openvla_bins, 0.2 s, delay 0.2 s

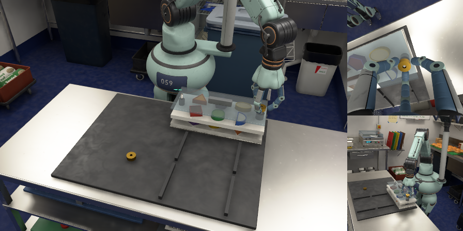R 289 -30 1010, 0 79 62, 38 57 -73, 30, tips 0 -23 146, 20 12 146, -19 12 146. Base. Camera 711, 0 -79 -61

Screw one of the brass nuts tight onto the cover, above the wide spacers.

128 128 128 129 59 74 51 128 128 128 128 128 128 128 128 128 128 128 128
